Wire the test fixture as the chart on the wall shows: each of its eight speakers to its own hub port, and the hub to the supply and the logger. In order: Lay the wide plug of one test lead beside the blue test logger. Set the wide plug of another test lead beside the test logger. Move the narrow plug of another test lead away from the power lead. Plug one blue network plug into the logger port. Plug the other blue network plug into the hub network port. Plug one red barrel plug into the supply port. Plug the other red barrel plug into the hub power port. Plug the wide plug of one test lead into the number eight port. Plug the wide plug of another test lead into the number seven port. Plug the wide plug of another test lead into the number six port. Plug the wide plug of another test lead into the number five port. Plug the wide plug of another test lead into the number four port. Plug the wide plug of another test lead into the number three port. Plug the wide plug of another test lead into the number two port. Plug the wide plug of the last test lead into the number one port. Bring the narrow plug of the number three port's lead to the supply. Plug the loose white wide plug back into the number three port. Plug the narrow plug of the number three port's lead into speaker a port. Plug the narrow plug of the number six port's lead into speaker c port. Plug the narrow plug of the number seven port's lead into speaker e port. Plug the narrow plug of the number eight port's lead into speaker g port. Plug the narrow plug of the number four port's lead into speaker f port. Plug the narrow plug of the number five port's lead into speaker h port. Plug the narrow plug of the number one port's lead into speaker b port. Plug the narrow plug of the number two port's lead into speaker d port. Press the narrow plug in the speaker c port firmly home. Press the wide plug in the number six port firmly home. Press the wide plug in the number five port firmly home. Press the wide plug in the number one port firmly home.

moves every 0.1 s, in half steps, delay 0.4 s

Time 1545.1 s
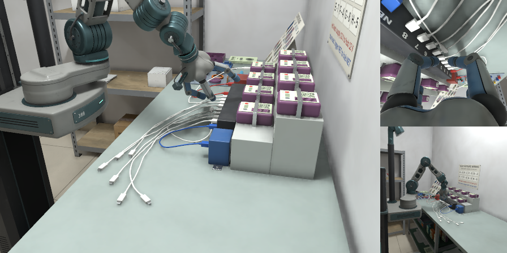C526 R517593508539581543472467590111t500474658i526500657m500604652r406500656e447491500

R501510498508464488500r502500500
R499508497507466490500m500497501r502500500
R498506499505474494500m500497501r503500500
R500504500505484496500m500497501r503500501
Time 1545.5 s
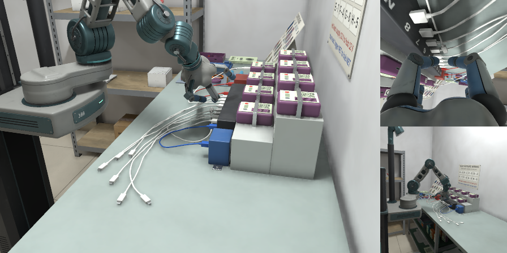C526 R517595508532576556445467577108t500474658i526500657m500600654r409500657e454496490

R500502500m500497501r503500501
Rm500497501r503500501
R500500500500500500500m500497501
Rm500497501r502500500
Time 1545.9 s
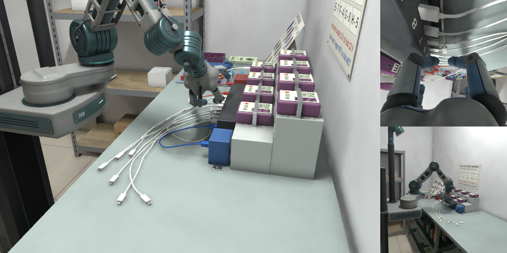C526 R517596508525572564430468563105t500474658i526500657m500597655r412500657e458500485

Ri504500500m500497501
Rr502500500
Rm500498500r502500500
Rm500498500r502500500
Rm500498500r502500500
Rm500497501r502500500
Rm500497501r502500500
